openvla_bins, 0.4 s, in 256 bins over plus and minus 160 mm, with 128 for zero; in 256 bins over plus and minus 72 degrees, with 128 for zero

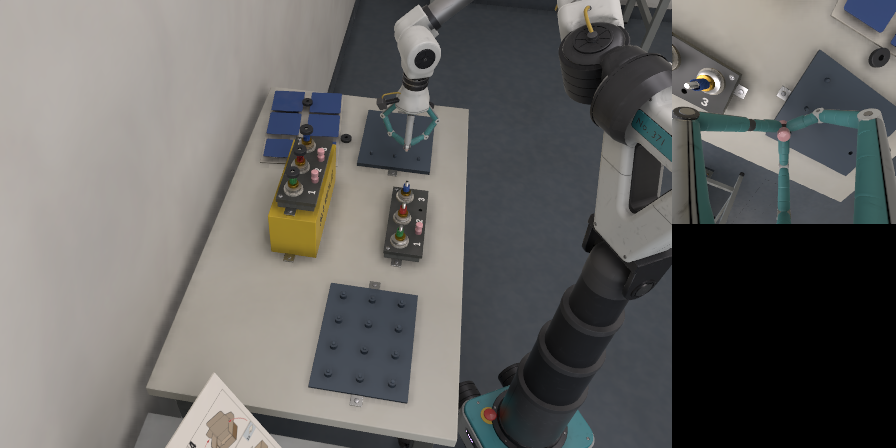R 175 -182 1525, -2 67 74, 14 -73 67, 9, tips 0 -10 167, 9 5 167, -11 6 167. Base. Camera 1063, 2 -67 -74

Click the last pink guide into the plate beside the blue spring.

139 176 74 128 110 108 0 128 128 128 128 128 128 128 128 128 128 128 128
